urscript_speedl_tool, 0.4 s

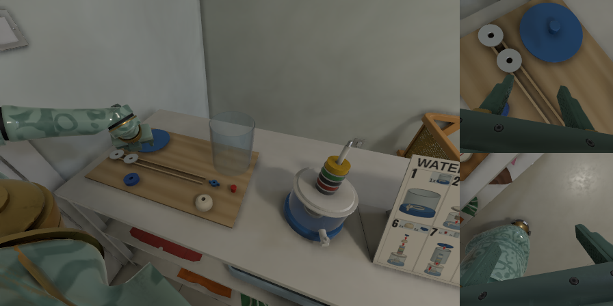R 437 600 -139, 0 100 0, 72 0 -69, 110. L -324 436 520, -21 83 52, 93 0 38, 65. Base. Head 36 42. Camera 1337, 0 67 74, 100 0 0

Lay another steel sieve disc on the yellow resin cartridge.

speedl(in_tool([0.000, 0.000, 0.000, 0.00, 0.00, 0.00]), a=5) # right
rq_move(0) # right
speedl(in_tool([0.016, -0.116, 0.110, 0.24, -0.01, -0.35]), a=5) # left
rq_move(105) # left
set_base([0.000, 0.000, 0.000])
set_head([0.00, 0.00])
